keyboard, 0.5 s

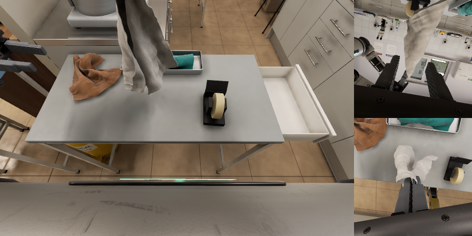R -75 95 287, -5 98 18, 94 -1 34, 2. L -326 232 277, 99 14 0, 0 0 100, 45. Base. Head 0 62. Camera 1253, 0 88 47, 100 0 0

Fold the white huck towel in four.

R> d2 r3 w6 k2 e20 j3 z3
